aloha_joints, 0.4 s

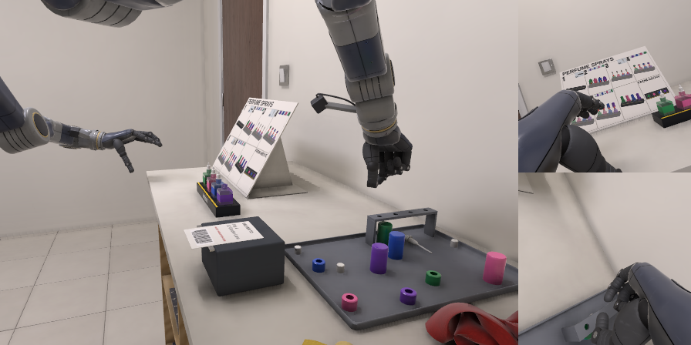R joints 89 93 -117 87 80 -27 17, 452 -526 955, -1 -6 -100, 98 -19 0, 7, tips 17 31 107, 18 63 108, 7 44 74, -10 40 66, -22 39 59. L joints 16 43 25 35 65 -91 -85, 604 198 929, 16 -73 -66, -57 48 -66, 96, tips 15 12 123, 21 -106 124, 4 -106 125, -13 -107 122, -28 -104 102. Torso joints 656. Base. Camera -263 -584 1149, 89 39 -24, 41 -91 1
[0.284, 0.749, 0.439, 0.606, 1.131, -1.580, -1.475, 1.00, 0.015, 0.012, 0.123, 0.021, -0.106, 0.124, 0.004, -0.106, 0.125, -0.013, -0.107, 0.122, -0.028, -0.104, 0.102, 1.546, 1.626, -2.046, 1.515, 1.393, -0.476, 0.303, 0.07, 0.017, 0.031, 0.107, 0.018, 0.063, 0.108, 0.007, 0.044, 0.074, -0.010, 0.040, 0.066, -0.022, 0.039, 0.059, 0.656, 0.000, 0.000, 0.000]

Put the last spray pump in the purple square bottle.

[0.285, 0.751, 0.439, 0.604, 1.130, -1.580, -1.474, 1.00, 0.015, 0.012, 0.123, 0.021, -0.106, 0.124, 0.004, -0.106, 0.125, -0.013, -0.107, 0.122, -0.028, -0.104, 0.102, 1.612, 1.454, -1.960, 1.189, 1.683, -0.499, 0.209, 0.07, 0.017, 0.030, 0.106, 0.018, 0.064, 0.108, 0.007, 0.044, 0.074, -0.010, 0.040, 0.065, -0.021, 0.040, 0.059, 0.655, 0.000, 0.000, 0.000]
